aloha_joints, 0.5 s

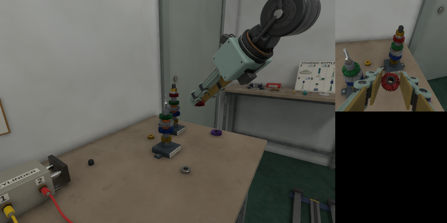R joints 58 34 138 138 42 6, 535 -525 204, 70 -27 -66, -36 -93 1, 42. Torso joints 164. Camera 266 49 351, 56 -77 -30, -81 -58 -2
[1.014, 0.591, 2.411, 2.416, 0.741, 0.113, 0.24, 0.164]

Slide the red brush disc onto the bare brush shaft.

[0.826, 0.473, 2.428, 2.548, 0.647, 0.174, 0.18, 0.164]
